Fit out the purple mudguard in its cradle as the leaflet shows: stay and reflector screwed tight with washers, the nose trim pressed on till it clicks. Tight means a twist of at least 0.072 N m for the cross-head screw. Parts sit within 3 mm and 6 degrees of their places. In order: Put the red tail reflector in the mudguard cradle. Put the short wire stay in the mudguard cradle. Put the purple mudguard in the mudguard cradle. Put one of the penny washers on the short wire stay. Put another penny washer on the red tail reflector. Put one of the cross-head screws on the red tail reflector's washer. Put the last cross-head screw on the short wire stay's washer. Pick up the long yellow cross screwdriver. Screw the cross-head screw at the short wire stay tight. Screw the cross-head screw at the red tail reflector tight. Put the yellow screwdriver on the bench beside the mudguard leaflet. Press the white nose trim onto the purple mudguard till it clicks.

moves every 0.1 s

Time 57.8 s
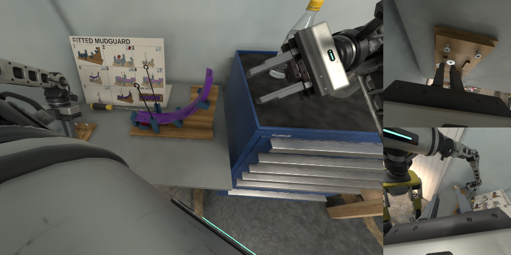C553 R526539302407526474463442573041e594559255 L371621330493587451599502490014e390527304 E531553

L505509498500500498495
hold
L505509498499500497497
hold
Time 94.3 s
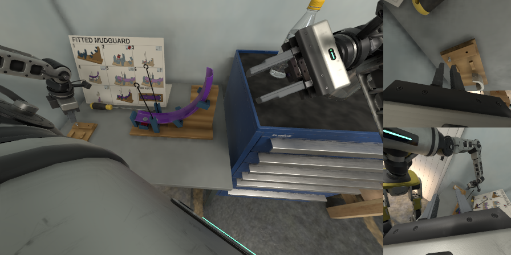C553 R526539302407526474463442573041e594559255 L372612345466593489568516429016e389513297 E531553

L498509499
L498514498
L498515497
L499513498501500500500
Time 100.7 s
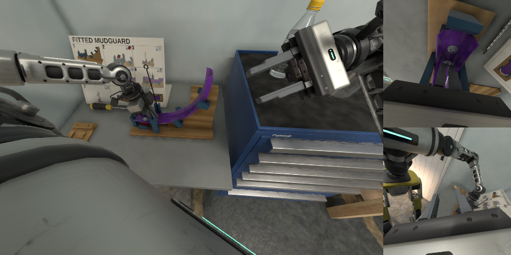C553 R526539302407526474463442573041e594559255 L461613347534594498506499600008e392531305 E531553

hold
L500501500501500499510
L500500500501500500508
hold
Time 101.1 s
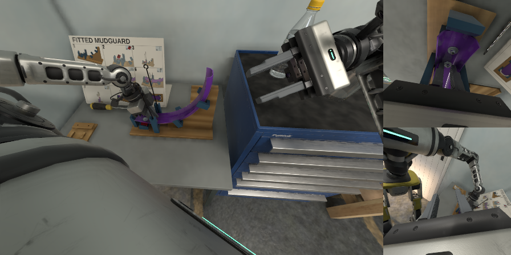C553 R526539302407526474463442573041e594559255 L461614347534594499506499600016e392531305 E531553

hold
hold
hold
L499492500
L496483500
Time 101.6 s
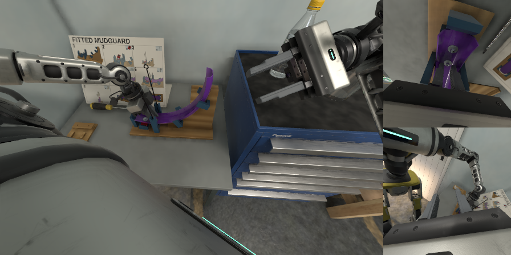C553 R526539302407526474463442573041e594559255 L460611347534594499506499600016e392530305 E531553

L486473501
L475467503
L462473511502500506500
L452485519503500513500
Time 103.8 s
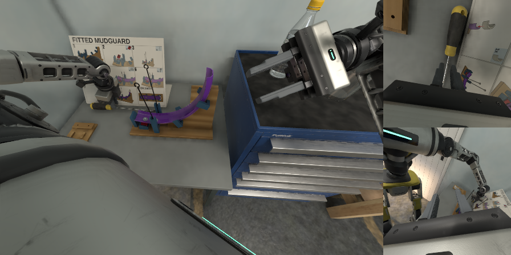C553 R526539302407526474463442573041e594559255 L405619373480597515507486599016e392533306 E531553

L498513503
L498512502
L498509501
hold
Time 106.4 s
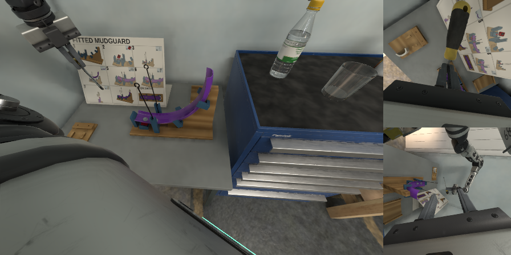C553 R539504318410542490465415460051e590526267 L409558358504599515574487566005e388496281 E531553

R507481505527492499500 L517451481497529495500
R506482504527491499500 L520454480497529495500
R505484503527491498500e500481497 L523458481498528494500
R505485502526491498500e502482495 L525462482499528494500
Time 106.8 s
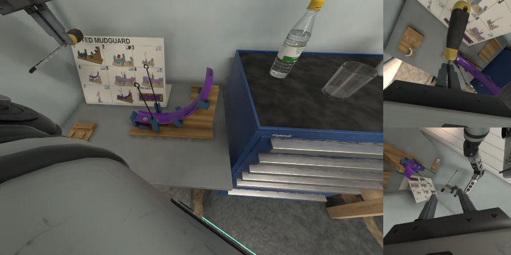C553 R541496319412547497471440425051e588517266 L418539349517598508594482529005e388495276 E531553

R506486500526490498500 L527465482499529493500
R505488499526490497500 L529468482500528493500
R504489498526490496500 L531471482501528492500
R504489497526489496500 L534474481502528491500
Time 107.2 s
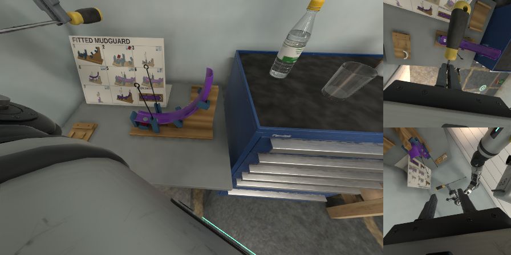C553 R544491319414552503483476405051e589512265 L431525341529596499595471487005e387497279 E531553

R503490496526489496500e505491494 L535477482503527491500
R503492495525489495500e507493492 L537479483504527491500
R503493494525488495500 L539481482504526490500
R502494493525488495500e507496494 L541484482505526489500
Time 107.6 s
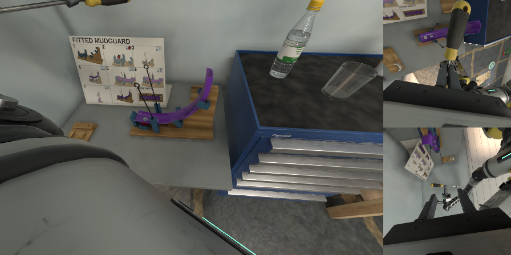C553 R545487317417555508500515401051e591509263 L448516333540591491577462449005e388499285 E531553

R502495492525488494500e510496491 L542487483506526488500
R502496491524488493500 L544489483507525488500
R501497490524487493500 L546491483507524487500
R501498489524487493500 L547493484508524487500
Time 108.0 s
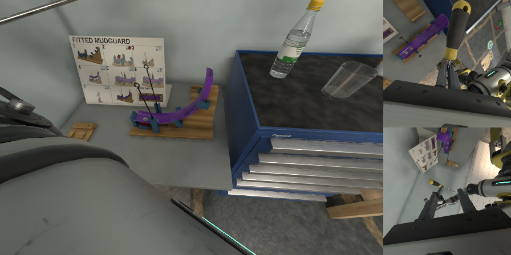C553 R545485312421559515521549416051e594509259 L467512325550585483543458420005e391499292 E531553

R501499489523487493500e511500490 L549494484509524486500
R501500488523486492500e511500489 L550496483509523486500
R500501486523486492500 L551499484510522485500
R500502486522486491500 L553501485511521484500
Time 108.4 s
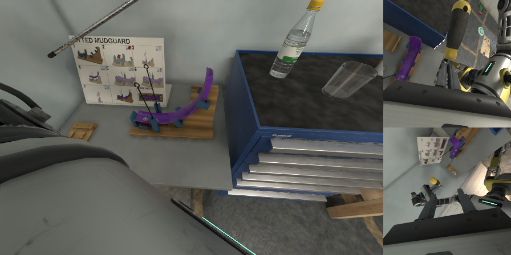C553 R546486307425563520544571444051e599510256 L489510318560576475504466406005e397494297 E531553

R500502485522486491500 L554502485511521484500
R499503485522486491500e511501489 L554503484511520484500
R500503485521486491500e512501487 L552504485511519484500
R500502486519487491500 L547503487510518485500
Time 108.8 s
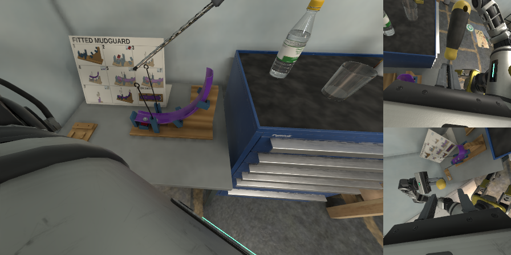C553 R545487300429565526562576480051e603511252 L512512311567567467468485406005e406488304 E531553

R499502490515491494500 L534502490507513489500
R499502494509494496500 L521502495504507493500
R499500497504497498500 L510501498502503497500
L503500500501501499500
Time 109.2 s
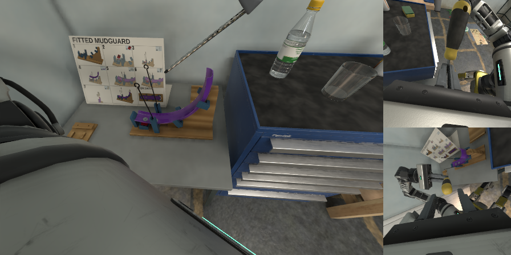C553 R545487298430566529567574495051e605513250 L520512308569563463458494410005e413485309 E531553

hold
hold
hold
R496504501
R491508503
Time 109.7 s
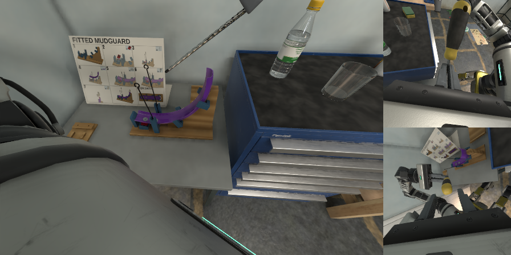C553 R544488298430566529567574494051e605513250 L520512308569563464458494410005e413485309 E531553

R488512506500500501500
R485514507
R484515507
R483515506 L500500500
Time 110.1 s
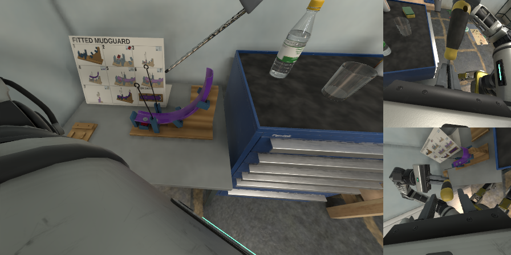C553 R538494301430565529567574494051e604517253 L520512309569563464458494410005e413485309 E531553

R483516507
R484516507
R486513506
R490509504
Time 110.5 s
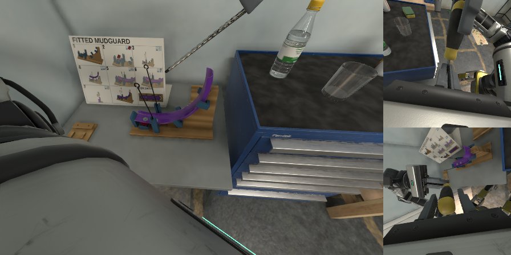C553 R531500304430565529566575494051e602521255 L520512309569563464458494410005e413485309 E531553

R494505502
hold
hold
R501500499499500500460
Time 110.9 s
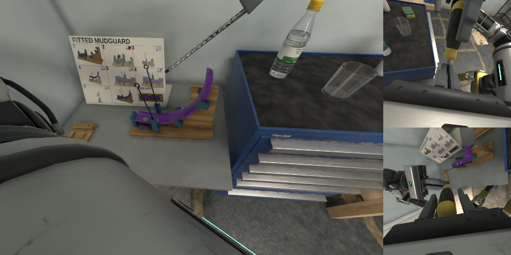C553 R530502304430565529566574494051e602521256 L520512309569563464458494410005e413485309 E531553

R501500500499500500460
R500500500500500500460
R500500500501500500490
R500500500500500500490
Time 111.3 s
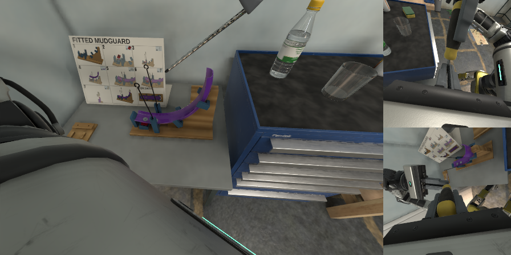C553 R530502304430565529566574494030e602521256 L520512309569563464458494410005e413485309 E531553

R500499500500500500490
hold
hold
R500500500
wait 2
L500500500500500500520
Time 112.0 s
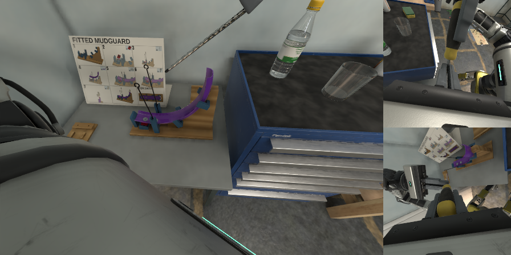C553 R530502304430565528567574494030e602521256 L520512309569563464458494410005e413485309 E531553

hold
hold
hold
L498498501
L493494503
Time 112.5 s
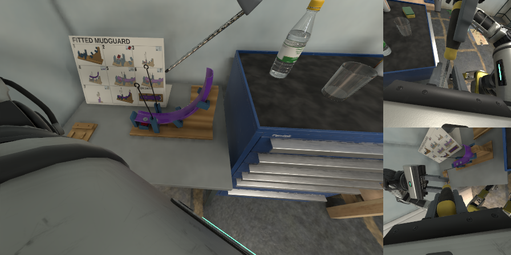C553 R530502304430565529567574494030e602521256 L520512309569563464458494410025e413486309 E531553

L486488507
L479482511
L479481511
L485486508
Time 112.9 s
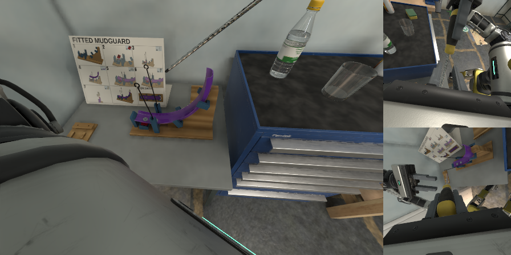C553 R530502304430565529567574494030e602521256 L512505313569562464458494409025e409488307 E531553

L491492505
hold
hold
hold
hold
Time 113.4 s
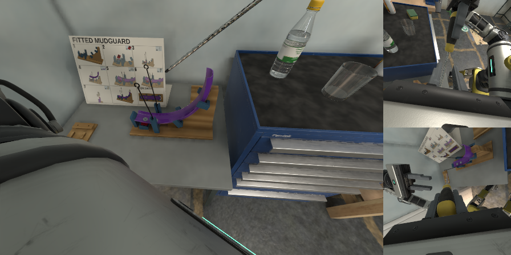C553 R530502304430565529567574494030e602521256 L510503314569563464458494410025e408488307 E531553

hold
B500500503
B500500510
B500500522
B500500534
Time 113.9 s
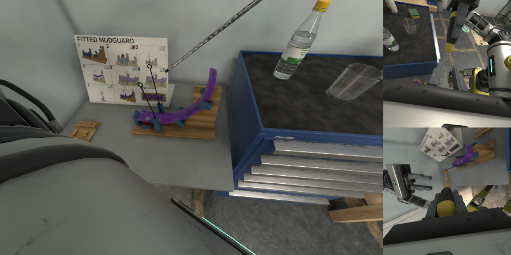C553 R530502304430565529567574494030e601521256 L510503314569563464458494410025e408488307 E531553

B500500544
R499500500 L499499500 B500500553
B500500562
L499500500 B500500568
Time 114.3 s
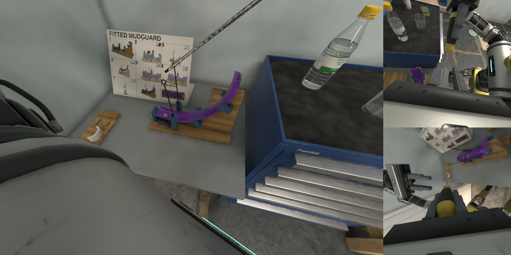C553 R530502304430565528567574494030e601521256 L510503314569563464458494410025e408488306 E531553

R499499501 B500500572
B500500575
B500500576
B500500576
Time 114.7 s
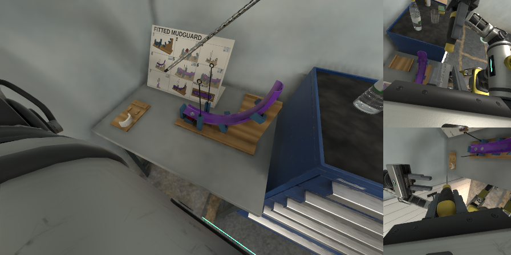C553 R529502304430565528567574494030e601521256 L509503314569562464458494410025e408489306 E531553

R500500499 L500500500 B500500573
B500500568
B500500562
B500500555
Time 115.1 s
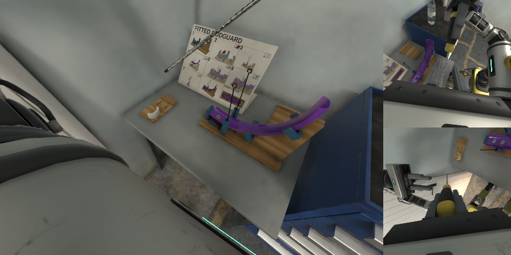C553 R529502304430565528567574494030e601521256 L509503314569562464458494410025e408489306 E531553

B500500546
B500500535
R501500500 B500500524
L501500500 B500500513
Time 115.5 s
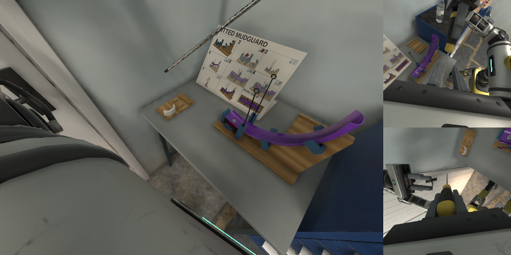C553 R529502304430565528567574494030e601521256 L509503314569562464458494410025e408489306 E531553

L502500500
R501499499
hold
R500500500
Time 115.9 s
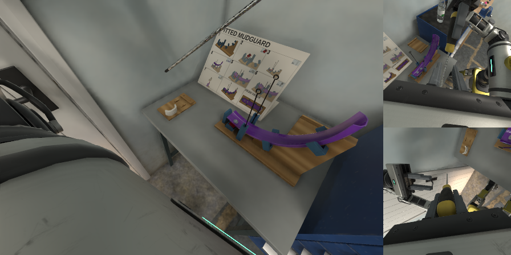C553 R530502304430565529567574494030e601521256 L510503314569563464458494410025e408488307 E531553

L499500500
hold
hold
E498500
E481498
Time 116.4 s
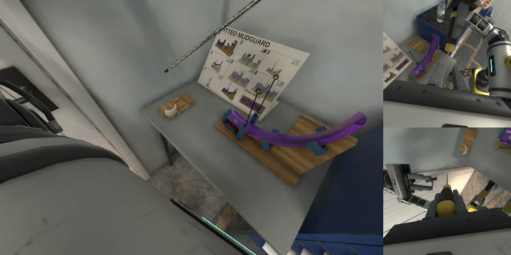C553 R529502304430565528567574495030e601521257 L509503314569563464458494409025e407488306 E531553

E454496
E428494
E419494
E433495
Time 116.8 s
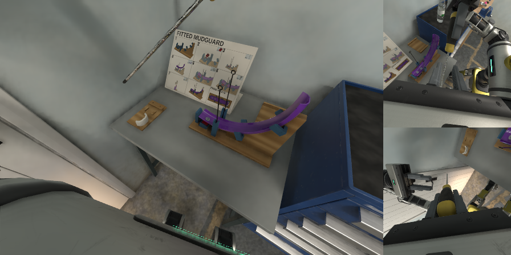C552 R507502310424565507565574514030e590522284 L485504313577563485486494401025e390489277 E515552

hold
hold
hold
hold
hold
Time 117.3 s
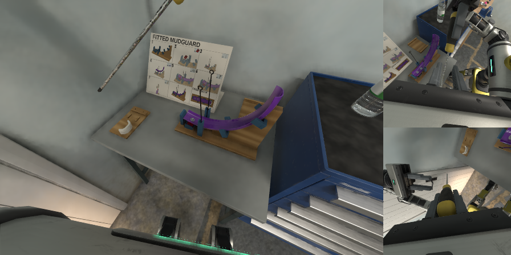C551 R500502310424565500564574520030e585522293 L478504312578563493495494400025e386489266 E509551

hold
hold
R500505500500500496500
R500512499500501492500
R500521498499501485500
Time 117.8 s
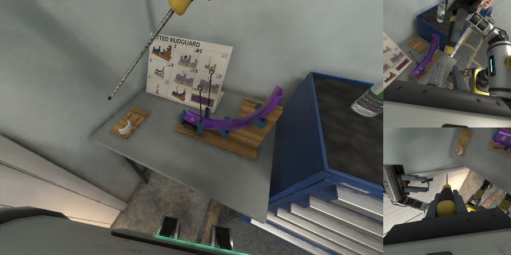C551 R500506310430572500570568519030e584521293 L478504312578563493495494400025e386489266 E509551

R501530498498502479500
R503533501498502475500e489482501
R507534506499502474500e491474498
R513532514500502473500e491471496
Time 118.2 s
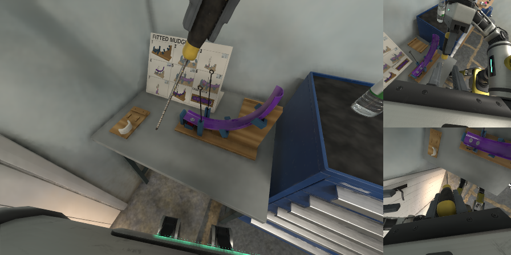C551 R502521311463593500592537515030e580512293 L478504312578563493495494400025e386489266 E509551

R519529523500503474500e489471495
R525522534499503478500e489472494
R529514542500502482500e488473493
R531506546501501487500e487475493
